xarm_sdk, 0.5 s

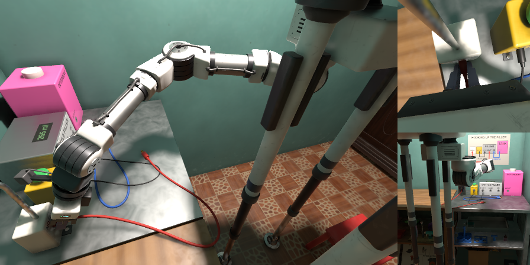R 139 700 56, -1 45 -89, 100 1 0, 16. Base. Camera -179 468 550, 71 -26 -65, -32 -95 4
arm.set_servo_cartesian([139.5, 700.0, 55.9, -179.9, -27.0, 90.6])
arm.set_gripper_position(127)
base.move(0.0, 0.0, 0.0)

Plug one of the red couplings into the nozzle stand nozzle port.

arm.set_servo_cartesian([138.0, 699.7, 56.6, -179.8, -27.6, 90.5])
arm.set_gripper_position(251)
base.move(0.0, 0.2, 0.0)
